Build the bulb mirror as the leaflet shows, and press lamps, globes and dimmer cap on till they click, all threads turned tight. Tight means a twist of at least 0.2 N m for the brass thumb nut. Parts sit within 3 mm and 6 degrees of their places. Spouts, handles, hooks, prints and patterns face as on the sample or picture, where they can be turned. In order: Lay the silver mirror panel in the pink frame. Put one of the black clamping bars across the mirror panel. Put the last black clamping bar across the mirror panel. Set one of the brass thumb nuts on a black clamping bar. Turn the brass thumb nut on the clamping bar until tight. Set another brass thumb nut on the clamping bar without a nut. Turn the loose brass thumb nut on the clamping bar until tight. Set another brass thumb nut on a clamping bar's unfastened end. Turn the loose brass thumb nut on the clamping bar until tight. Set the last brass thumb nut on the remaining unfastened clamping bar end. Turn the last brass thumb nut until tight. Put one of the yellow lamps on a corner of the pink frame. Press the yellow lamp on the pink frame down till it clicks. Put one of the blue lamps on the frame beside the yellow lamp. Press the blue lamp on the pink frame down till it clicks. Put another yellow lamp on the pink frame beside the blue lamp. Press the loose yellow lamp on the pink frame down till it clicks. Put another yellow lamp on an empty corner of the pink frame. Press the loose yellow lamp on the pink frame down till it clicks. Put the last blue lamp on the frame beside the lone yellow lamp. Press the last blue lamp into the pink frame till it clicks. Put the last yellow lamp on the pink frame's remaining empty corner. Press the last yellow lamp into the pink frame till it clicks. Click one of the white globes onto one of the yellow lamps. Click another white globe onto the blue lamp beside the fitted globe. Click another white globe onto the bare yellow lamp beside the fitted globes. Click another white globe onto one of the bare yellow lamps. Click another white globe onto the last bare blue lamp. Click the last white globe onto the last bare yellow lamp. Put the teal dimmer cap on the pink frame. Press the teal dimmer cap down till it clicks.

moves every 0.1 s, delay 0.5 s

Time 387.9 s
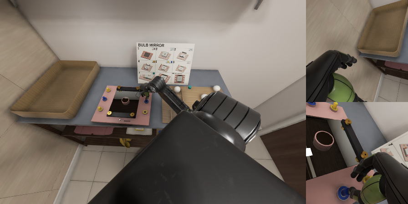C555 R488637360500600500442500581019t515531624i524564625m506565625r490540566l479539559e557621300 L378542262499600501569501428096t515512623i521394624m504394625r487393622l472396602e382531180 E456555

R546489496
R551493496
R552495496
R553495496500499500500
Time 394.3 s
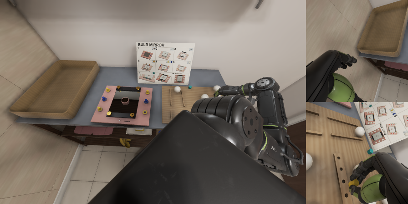C555 R601629344500600500424500565006t516536624i524557625m506557625r490541557l478541551e600594261 L378542261499600500569501428096t515512623i521394624m504394625r487393622l472396602e382530178 E456555

R447496496500490501500
R447498496500491501500
R448501496500491500500
R448502497500490500500
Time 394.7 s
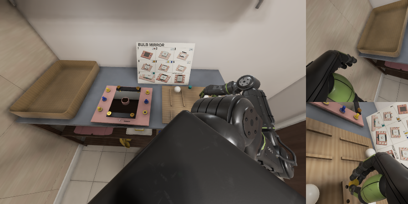C555 R578627342500600500416500554006t516536624i524557625m506557625r490543556l478542551e597597260 L378542261499600500569501428096t515512623i521394624m504394625r487393622l472396602e382530178 E456555

R447503496500490501500
R447503496500491501500
R447503496500491501500
R447503496501490501500e485510534
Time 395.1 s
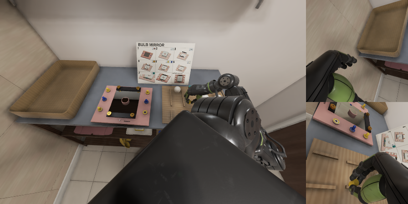C555 R554626340500600500409500541006t516536624i524557625m506557625r490543556l478542551e596600265 L378542261499600500569501428096t515512623i521394624m504394625r487393622l472396602e382530178 E456555

R447503495501490501500e481511536
R447504495500491500500e478510538
R449504496500491500500e474510538
R451504496500491501500e470510533
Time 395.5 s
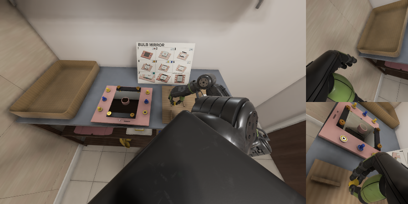C555 R531628338500600500404500527006t516536624i524557625m506557625r490543556l478542551e594603276 L378542261499600500569501428096t515512623i521394624m504394625r487393622l472396602e382530178 E456555

R458506496500493501500
R468507497500495501500
R481505497500497501500
R491502498
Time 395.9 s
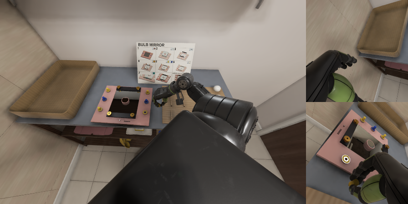C555 R508630336501600500401501513006t516536624i524557625m506557625r490543556l478542551e587607292 L378542261499600500569501428096t515512623i521394624m504394625r487393622l472396602e382531178 E456555

hold
hold
hold
hold
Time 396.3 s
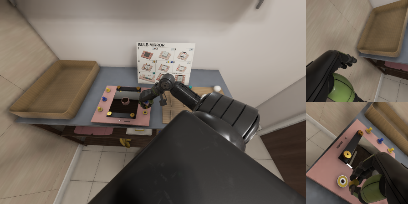C555 R490633335501600500400501502006t516536624i524557625m506557625r490543556l478542551e575611304 L378542261500600500569500428096t515512623i521394624m504394625r487393622l472396602e383531178 E456555

hold
hold
R502499499
hold
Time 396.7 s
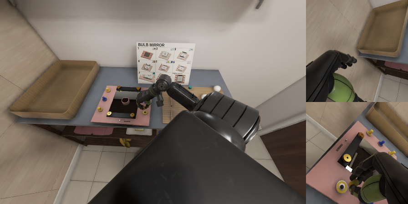C555 R487634334500600500400500501006t516536624i524557625m506557625r490543556l478542551e573612305 L378542261500600500569501428096t515512623i521394624m504394625r487393622l472396602e382531178 E456555

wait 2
R502502498
R503506496
R503510495
R504512494
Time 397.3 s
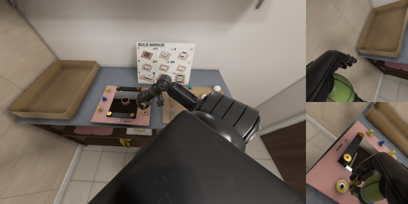C555 R488634334500600500400500501006t516536624i524557625m506557625r490543556l478542551e573612305 L378542261500600500569500428096t515512623i521394624m504394625r487393622l472396602e382531178 E456555

R503510495
R502508498
R501506499t501515495i498490496m500493497
R501503500
R501503500
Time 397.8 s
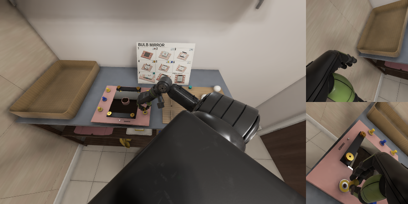C555 R488636333500600500400500501006t516536624i524557625m506557625r490543556l478542551e575612302 L378542261500600500569500428096t515512623i521394624m504394625r487393622l472396602e382531178 E456555

hold
hold
R501500499
R501497499
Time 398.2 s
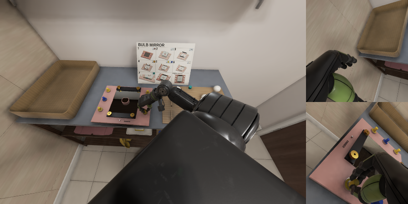C555 R489640332500600500400500501006t516536624i524557625m506557625r490543556l478542551e576613300 L378542261500600500569501428096t515512623i521394624m504394625r487393622l472396602e382531178 E456555

R501492500
R501487500
R501488500
R500492500
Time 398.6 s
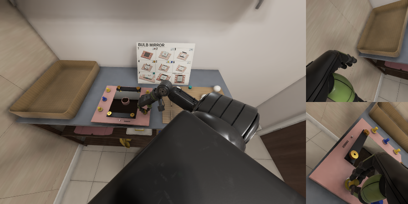C555 R489640332500600500400500501006t515536624i524556625m506557625r490543556l478542551e576613300 L378542261500600500569501428096t515512623i521394624m504394625r487393622l472396602e382531178 E456555

R500495499
hold
hold
hold
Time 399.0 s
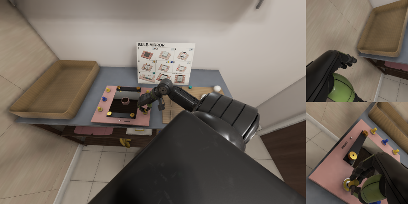C555 R489637332500600500400500501006t515536624i524556625m506557625r490543556l478542551e576612301 L378542261500600500569500428096t515512623i521394624m504394625r487393622l472396602e382531178 E456555

R501502500
R500505500
R500509500e498504495
R500510500e498504494
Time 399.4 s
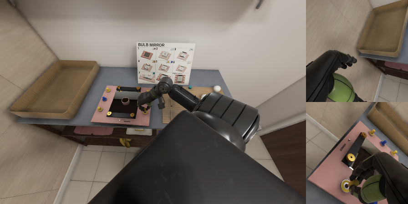C555 R489635332500600500400500501006t515536624i524556625m506557625r490543556l478542551e576612302 L378542261500600500569500428096t515512623i521394624m504394625r487393622l472396602e382531178 E456555

R500509500e499503495
R501507499
R501504499t503515495
R501502500
hold
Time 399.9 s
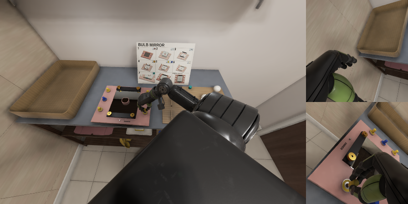C555 R489637332500600500400500501006t515536624i524556625m506557625r490543556l478542551e575612301 L378542261500600500569500428096t515512623i521394624m504394625r487393622l472396602e382531178 E456555

hold
Rt502512496i498493497m499495498
Rt501504499i499497499m500498499
Rt500499500i500501500m500501500
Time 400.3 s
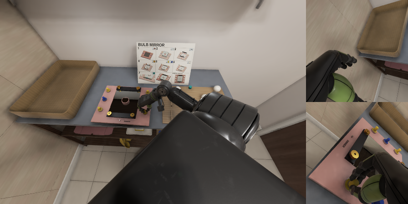C555 R489641332500600500400500501006t515536624i524556625m506557625r490543556l478542551e575613300 L378542261500600500569500428096t515512623i521394624m504394625r487393622l472396602e383530178 E456555

Rt500497500i500503500m501503500
Rt500495500i500505500m500505500
Rt500494500i500507500m500508500r500498504l501498502
Rt499496500r500499504l501497503
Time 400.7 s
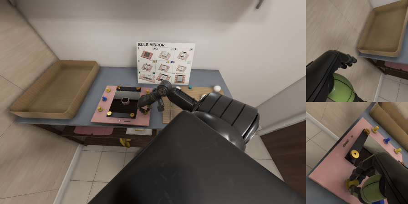C555 R489641332500600500400500501006t516536624i524557625m506557625r490543556l478542551e575613300 L378542261500600500569500428096t515512623i521394624m504394625r487393622l472396602e382531178 E456555

Rm500503500r500498507l500499504
Ri499501500l500499503
R501495499m500499500r499500504
R500491499r500500502l500500502
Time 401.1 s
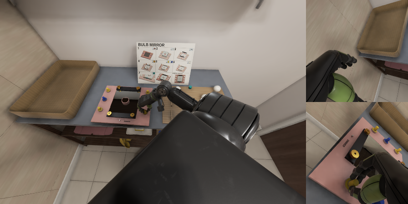C555 R489641332500600500400500501012t516533624i524560625m507560625r490543556l478542551e575613300 L378542261500600500569500428096t515512623i521394624m504394625r487393622l472396602e382531178 E456555

R498488500r500500502l500500502
R495487501
R491491501r500500502l501500502
R487497501
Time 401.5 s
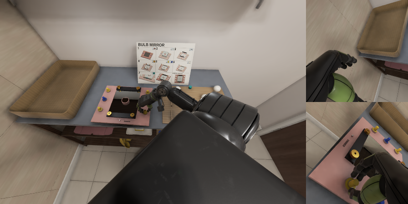C555 R489641332500600500400500501022t515529624i524565625m506566625r490541562l478540555e575613300 L378542261500600500569500428096t515512623i521394624m504394625r487393622l472396602e382531178 E456555

R490504501l501500502
R495508500l500500501
R500510499
R503515499
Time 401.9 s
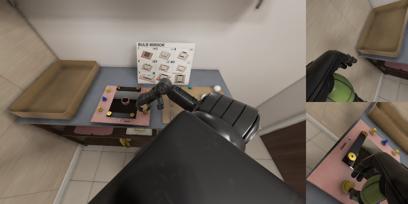C555 R487637333500600500400500501022t515529624i523565625m506565625r490541565l478539557e574613302 L378542261500600500569500428096t515512623i521394624m504394625r487393622l472396602e382531178 E456555

R503517499t500501501
R503519499
R502520500t501500502
hold
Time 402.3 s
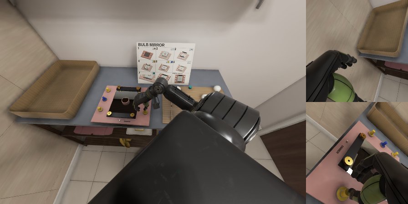C555 R483637333500600500400500501022t515528624i523565625m506565625r490541566l479539559e570614304 L378542261500600500569500428096t515512623i521394624m504394625r487393622l472396602e383531178 E456555

R501520500498499500500
Rt501498502
hold
R501518500t501498502
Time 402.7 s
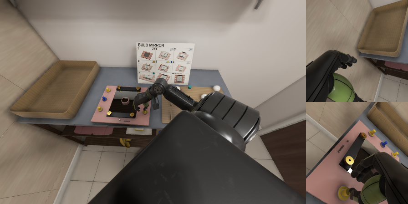C555 R483638334500600501400500501021t514530623i523565625m506565625r490541566l479539559e570614306 L378542261499600501569501428096t515512623i521394624m504394625r487393622l472396602e382531180 E456555

R500509500
R500498501t501498501
R503494504499502502500e502501496
R509491507500505502500
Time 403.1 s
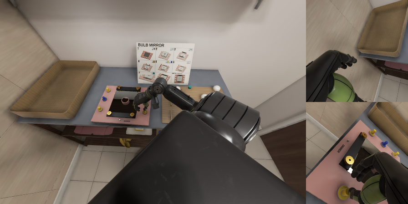C555 R483637334501600501400501501020t515530624i523565625m506565625r490541566l479539559e569614306 L378542261499600501569501428096t515512623i521394624m504394625r487393622l472396602e382531180 E456555

R520488512500509501500t500500499
R530486520500513501500t499496499i500504500m500505500
R536488526500515501500t499484499i500516500m500517500
R539492530500517500500t500482500i500518500m500518500e518494488
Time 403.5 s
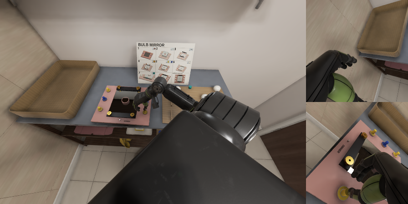C555 R483637334502600500400502500021t515529625i523565625m506565625r490541566l479539559e570613306 L378542261500600500569501428096t515512623i521394624m504394625r487393622l472396602e382530179 E456555

R540495532500518500500e514496487
R541496532500517500500t500494500e512496489
R541496531500517499500
R541498530501517499500
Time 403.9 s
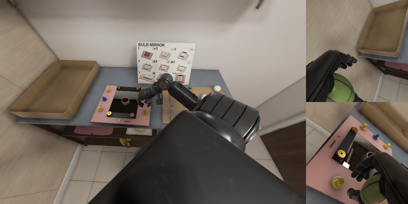C555 R491632339500600499401500514024t516528625i523566625m506566625r490541566l479539559e575612304 L378542261500600500569500428096t515512623i521394624m504394625r487393622l472396602e383530178 E456555

R541501531501518499500
R540503531500518500500
R540504530500517500500
R539505530500516499500
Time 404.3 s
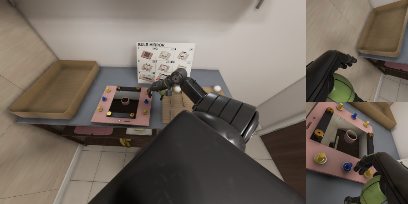C555 R508630353499600499408500539058t515510625i523584625m506583625r490541566l479539559e582609298 L378542261500600500569500428096t515512623i521394624m504394625r487393622l472396602e382530178 E456555

R536506528500515499500
R533507525501513499500
R527509520501510499500
R520509514500507500500
